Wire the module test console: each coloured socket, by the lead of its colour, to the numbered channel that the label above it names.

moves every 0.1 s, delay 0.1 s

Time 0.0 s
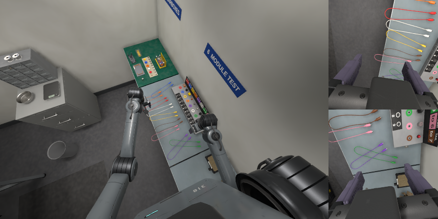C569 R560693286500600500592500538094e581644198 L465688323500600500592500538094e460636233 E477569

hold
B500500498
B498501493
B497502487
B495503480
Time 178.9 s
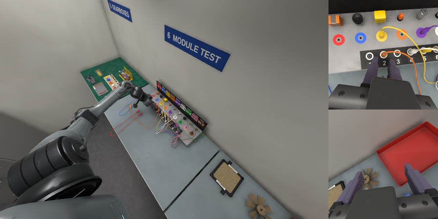C555 R630647194572567519526500403094e515656165 L478675387542587525533510406025e399618316 E550555

L471479494523521514500
L471488495524522517500e469489480
L471495497524522519500e473492478
L473499498523522520500
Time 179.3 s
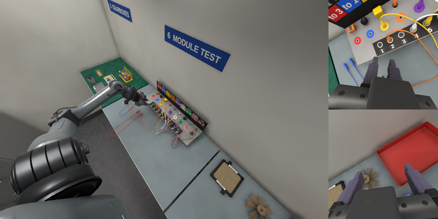C555 R630647194572567519526500403094e515655165 L467669385533585541500543410025e385612309 E550555

L473500499522521522500
L473502500521521524500
L473504500520520526500
L473505499519519527500
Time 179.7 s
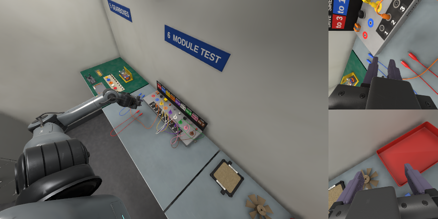C555 R630647194572567519526500403094e515655165 L455669385521578559456562435025e375606300 E550555

L473505500518519529500e485489483
L472505501517518530500e489498481
L471507500516516531500e492501483
L470511500514515532500e496501490
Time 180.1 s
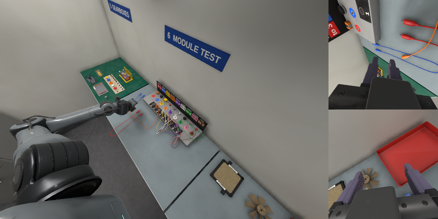C555 R630647194572567519526500403094e515655165 L441672385506564576414542471025e370604293 E550555

L470516501513513532500e501502499
L476524500511511529500e508500516
L482528498508508524500e514501527
L489523499505505515500
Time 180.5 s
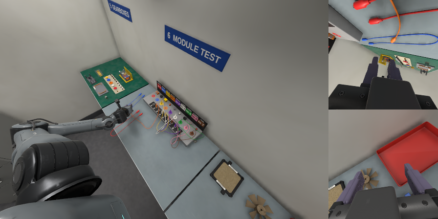C555 R630647194572567519526500403094e515656165 L431681384496553584401508490025e372604298 E550555

L495516499
L499509499
L500503499
hold
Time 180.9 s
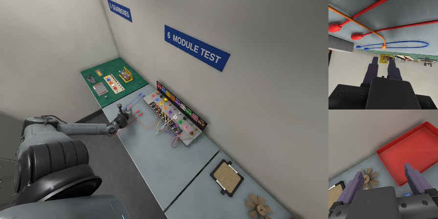C555 R630647194572567519526500403094e515655165 L429687384493550586400499493025e374606299 E550555

hold
L499503506500499500494
L498507514
L498511524
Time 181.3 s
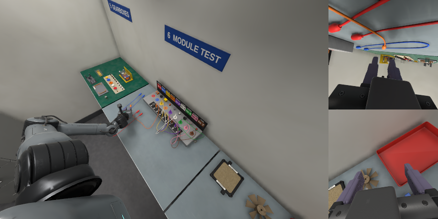C555 R630647194572567519526500403094e515655165 L429688386493550586400499492025e375608300 E550555

L497513530501500499500
L497513526
L498512517
L499510509
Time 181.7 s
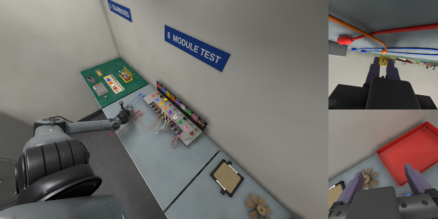C555 R630647194572567519526500403094e515656165 L428694397493549587400500492019e380613301 E550555

L499509505
L499507503
L500505501
hold
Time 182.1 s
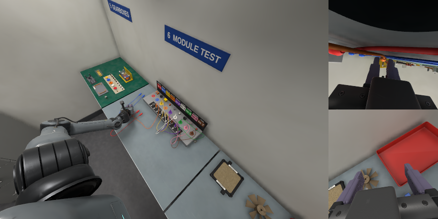C555 R630647194572567519526500403094e515655165 L427697399493549587400500492019e382616301 E550555

hold
L500501500500500500481
hold
hold
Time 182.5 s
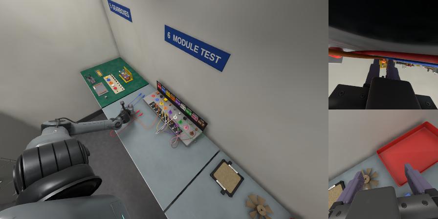C555 R630647194572567519526500403094e515655165 L427697399493549587400501492018e382616301 E550555

hold
hold
hold
hold
